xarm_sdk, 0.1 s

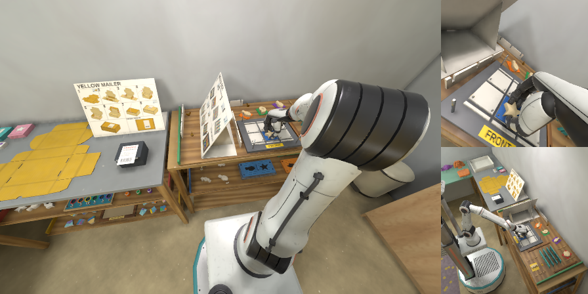R 563 -235 63, 0 -1 -100, 100 4 0, 30, tips 21 40 176, 34 88 178, 8 94 177, -14 60 80, -31 59 72. Base. Camera 17 143 652, 64 -10 -76, -16 -99 0
arm.set_servo_cartesian([563.2, -235.2, 63.1, -179.8, 0.6, 92.5])
arm.set_gripper_position(189)
arm.move_thumb(20.6, 39.5, 176.4)
arm.move_index(34.4, 88.4, 177.9)
arm.move_middle(8.1, 93.7, 176.9)
arm.move_ring(-14.3, 60.3, 79.8)
arm.move_little(-31.3, 58.8, 72.3)
base.move(0.0, 0.0, 0.0)

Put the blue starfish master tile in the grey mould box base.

arm.set_servo_cartesian([563.3, -235.3, 62.2, -179.7, 0.6, 92.5])
arm.set_gripper_position(376)
arm.move_thumb(21.6, 23.5, 176.4)
arm.move_index(34.4, 108.4, 177.9)
arm.move_middle(9.1, 107.7, 177.9)
arm.move_ring(-14.3, 58.3, 87.8)
arm.move_little(-31.3, 57.8, 78.3)
